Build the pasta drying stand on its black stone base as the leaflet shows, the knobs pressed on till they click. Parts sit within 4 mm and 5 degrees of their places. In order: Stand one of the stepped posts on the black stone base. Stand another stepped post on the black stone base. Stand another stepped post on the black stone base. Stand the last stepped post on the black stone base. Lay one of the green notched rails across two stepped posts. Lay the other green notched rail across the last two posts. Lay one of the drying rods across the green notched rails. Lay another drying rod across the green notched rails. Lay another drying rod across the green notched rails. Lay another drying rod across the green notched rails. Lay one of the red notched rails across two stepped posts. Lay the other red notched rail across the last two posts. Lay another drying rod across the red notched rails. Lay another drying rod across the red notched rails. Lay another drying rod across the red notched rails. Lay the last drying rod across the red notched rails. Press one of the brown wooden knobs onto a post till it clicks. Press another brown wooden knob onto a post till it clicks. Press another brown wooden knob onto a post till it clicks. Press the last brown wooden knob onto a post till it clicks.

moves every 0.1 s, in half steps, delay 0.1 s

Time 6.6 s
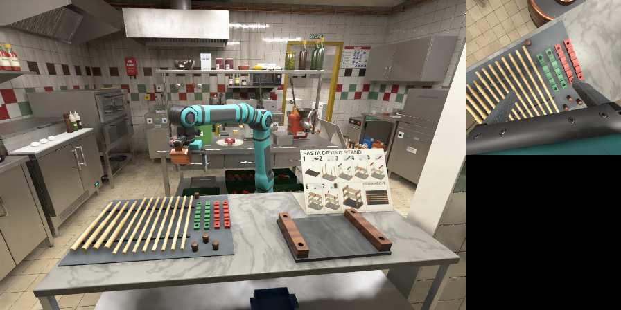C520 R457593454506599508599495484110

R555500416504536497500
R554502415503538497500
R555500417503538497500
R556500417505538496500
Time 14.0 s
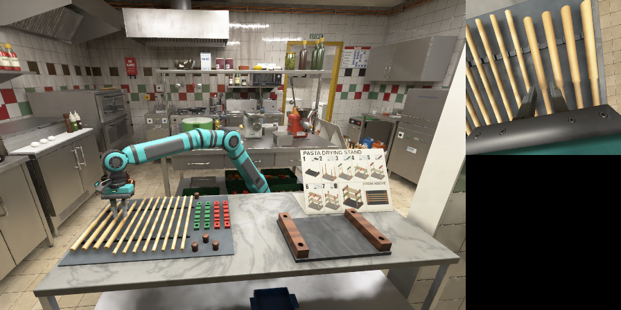C520 R385634430502598482400500491027

R502498502
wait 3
R502506500
R502518500
R502540496502500500500
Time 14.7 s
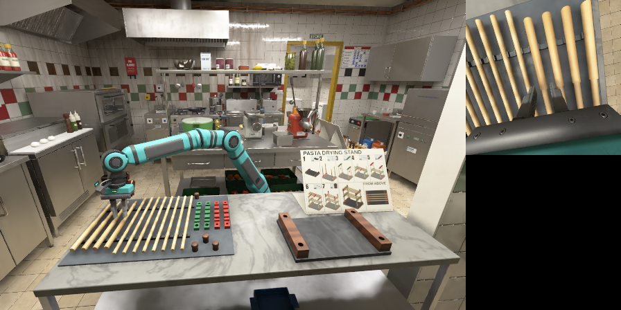C520 R385634430502598482400500491027

R503554494
R503556494
R502544496
R502524500
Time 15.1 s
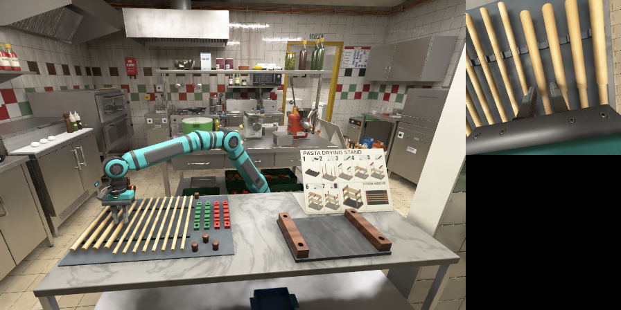C520 R386643429502598483400500491027

hold
R502502502
hold
R502498502500500500482
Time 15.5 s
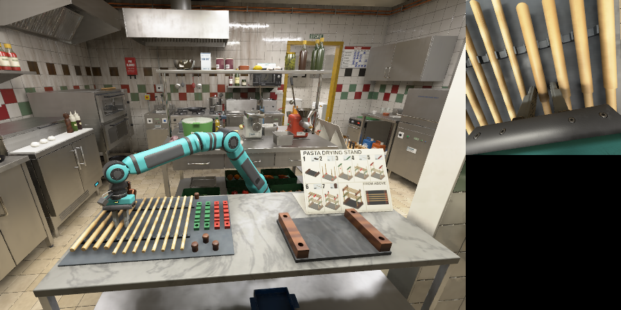C520 R386645429502598483400500491027

hold
hold
R500496502
hold
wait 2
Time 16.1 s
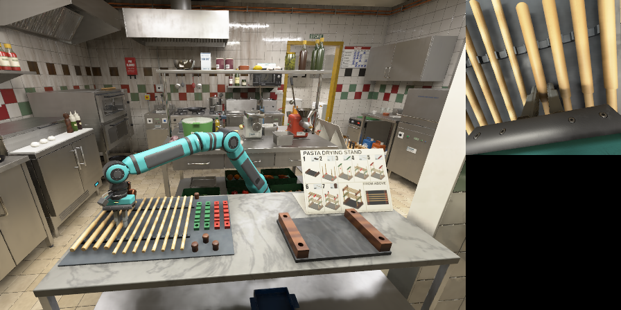C520 R386646429502599483400500490017

R500482502
R502466502
R504436502498498500500
R508414503496494500500
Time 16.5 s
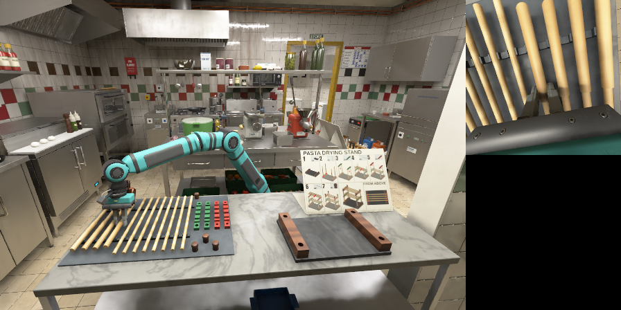C520 R386642428502599483400500490017

R520400500490482499500
R533400495486470499500
R545408493482460500500
R554418491480456499500
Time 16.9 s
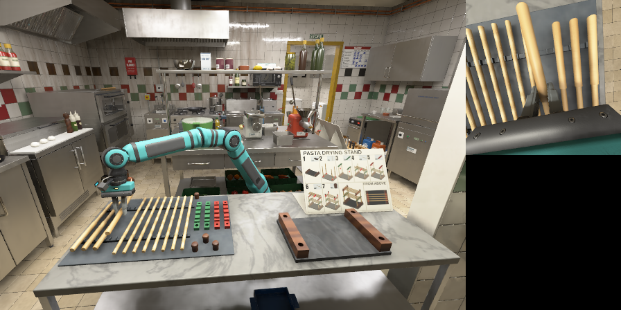C520 R390627428505597478402500478017

R559426493478452499500
R565430492477452500500
R567438492476452502500
R569440493477452503500
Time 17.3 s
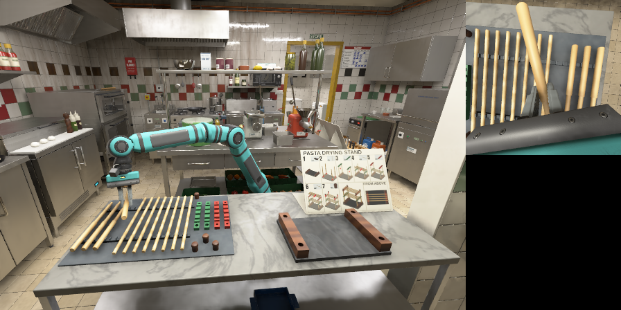C520 R399617426512594468411496454017

R571444494478452504500
R572446492477452503500
R576448492478454504500
R577452492476454504500
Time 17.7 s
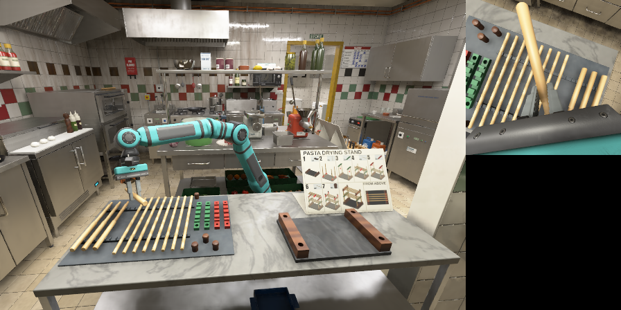C520 R410609424519590461426487434017

R580456491478454504500
R582456491477454506500
R586460491478454506500
R588462492477454506500
